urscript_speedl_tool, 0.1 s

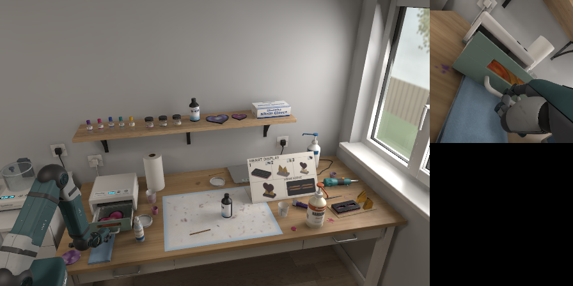R -558 1106 1124, 5 97 24, 20 -24 95, 0, tips 32 78 94, 29 110 122, 5 40 64. Base. Camera 1121, -1 45 89, 100 2 0

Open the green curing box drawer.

speedl(in_tool([-0.030, -0.076, -0.029, 0.08, -0.05, 0.05]), a=5)
rq_move(255)
set_thumb([0.000, 0.000, 0.000])
set_index([0.000, 0.000, 0.000])
set_middle([0.000, 0.000, 0.000])
set_base([0.000, 0.000, 0.00])
